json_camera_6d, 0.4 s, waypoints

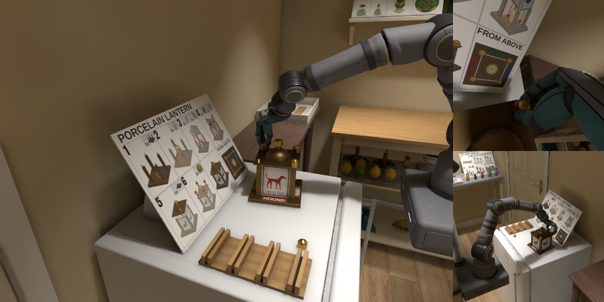R 116 -19 856, 3 92 38, -39 -34 86, 12, tips 12 28 104, 18 54 105, 3 51 104. Base. Camera 459, -3 -92 -40
{"arm": {"position": [0.116, -0.019, 0.856], "rotation": [-0.920, 0.173, -0.352, -0.391, -0.340, 0.855], "gripper": 0.012, "thumb": [0.012, 0.028, 0.104], "index": [0.018, 0.054, 0.105], "middle": [0.003, 0.051, 0.104]}, "base": [0.000, 0.000, 0.000]}

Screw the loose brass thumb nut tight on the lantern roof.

{"arm": {"position": [0.113, -0.020, 0.856], "rotation": [-0.856, -0.182, 0.485, 0.517, -0.355, 0.779], "gripper": 0.000, "thumb": [0.018, 0.046, 0.097], "index": [0.017, 0.040, 0.100], "middle": [0.004, 0.049, 0.103]}, "base": [0.000, 0.000, 0.000]}
